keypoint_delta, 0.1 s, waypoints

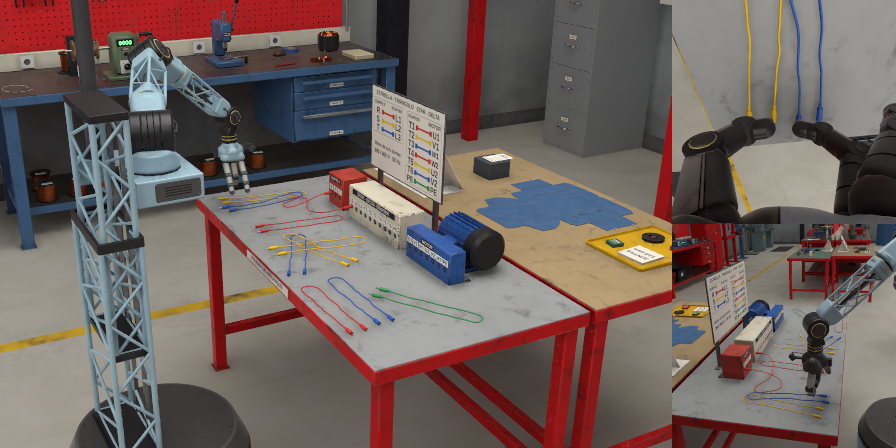R -408 1139 3215, 3 100 -4, 33 -4 -94, 20, tips 0 -23 158, 30 124 157, 0 20 160, -30 125 157. Camera 1222, 0 38 93, 100 0 0

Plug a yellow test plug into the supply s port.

R483509506504499508492500496t500499500i500500500m500500500r500500500
